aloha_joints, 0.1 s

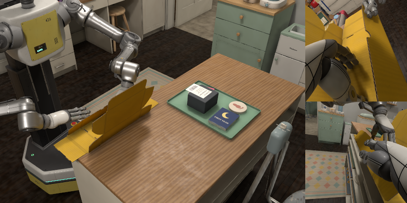R joints 14 64 -23 121 106 -54 -22, 463 -221 862, -24 44 -87, 52 81 27, 40, tips 30 104 102, 29 155 105, 5 166 110, -15 155 107. L joints 57 29 -56 94 73 -62 -16, 637 -32 858, 1 -1 -100, -16 99 -1, 74, tips 11 -5 134, 24 -95 135, 6 -95 135, -12 -96 131. Torso joints 701. Base. Camera 1418 -856 1822, -45 64 -62, 82 57 -1
[0.999, 0.513, -0.971, 1.641, 1.278, -1.091, -0.280, 0.71, 0.011, -0.005, 0.134, 0.024, -0.095, 0.135, 0.006, -0.095, 0.135, -0.012, -0.096, 0.131, 0.249, 1.110, -0.404, 2.115, 1.856, -0.938, -0.381, 0.38, 0.030, 0.104, 0.102, 0.029, 0.155, 0.105, 0.005, 0.166, 0.110, -0.015, 0.155, 0.107, 0.701, 0.000, 0.000, 0.000]

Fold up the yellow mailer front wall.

[0.976, 0.509, -0.975, 1.622, 1.282, -1.068, -0.310, 0.68, 0.011, -0.008, 0.134, 0.024, -0.094, 0.135, 0.006, -0.095, 0.136, -0.012, -0.097, 0.131, 0.330, 1.089, -0.457, 2.040, 1.839, -0.985, -0.290, 0.39, 0.030, 0.104, 0.102, 0.029, 0.155, 0.105, 0.005, 0.165, 0.110, -0.021, 0.160, 0.101, 0.700, 0.000, 0.000, 0.000]
